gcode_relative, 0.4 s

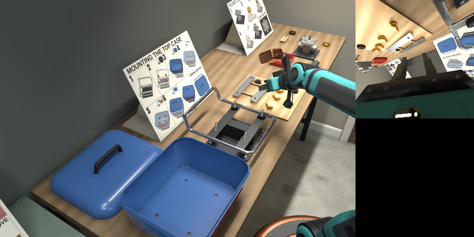R 419 -327 123, 63 -47 -62, 61 80 1, 39. Camera 164 787 786, 41 -69 -60, -86 -51 0

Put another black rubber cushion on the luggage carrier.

G91 G1 X-35.8 Y-86.6 Z-20.5 A-0.4 B-0.2 C-8.0 S39.4
